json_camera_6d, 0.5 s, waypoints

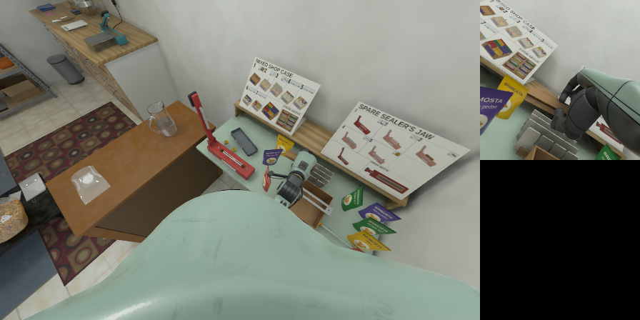R 305 3 798, 35 0 94, 48 -86 -18, 6, tips 23 38 128, 25 72 130, 8 54 75, -13 51 67. Camera 1644, 0 -51 -86
{"arm": {"position": [0.305, 0.003, 0.798], "rotation": [-0.803, -0.517, 0.295, 0.485, -0.856, -0.181], "gripper": 0.006, "thumb": [0.023, 0.038, 0.128], "index": [0.025, 0.072, 0.130], "middle": [0.008, 0.054, 0.075], "ring": [-0.013, 0.051, 0.067]}}

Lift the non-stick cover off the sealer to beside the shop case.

{"arm": {"position": [0.351, 0.097, 0.773], "rotation": [-0.757, -0.562, 0.332, 0.627, -0.767, 0.132], "gripper": 0.000, "thumb": [0.024, 0.048, 0.125], "index": [0.026, 0.062, 0.125], "middle": [0.008, 0.054, 0.076], "ring": [-0.013, 0.052, 0.067]}}
